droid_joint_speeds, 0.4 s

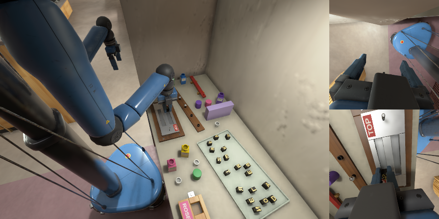R joints -21 -7 105 0 -98 131, 370 -105 49, 0 0 -100, -94 34 0, 17. L joints 27 -15 130 0 -113 -62, 300 329 143, 1 1 -100, -56 -83 -1, 94. Torso joints 845. Base. Camera 91 -536 629, 34 57 -75, 82 -57 -6

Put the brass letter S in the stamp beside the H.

[-0.01, 0.02, -0.08, 0.00, 0.06, 0.01, 1.00, 0.00, 0.00, 0.00, 0.00, 0.00, 0.00, 0.00, 0.000, 0.000, 0.000, 0.000]
